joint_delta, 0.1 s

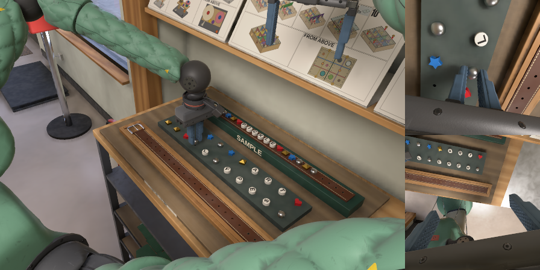R joints 4 133 29 106 142 -101 32, 509 -389 460, 0 0 -100, 0 -100 0, 110. L joints 123 17 -115 109 -63 68 -34, 646 -95 55, 0 0 -100, -92 40 0, 18. Torso joints 489. Camera -80 -501 683, 71 37 -59, 47 -88 1

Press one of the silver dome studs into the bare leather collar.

R500500500500500500500500 L511518507512507512495482
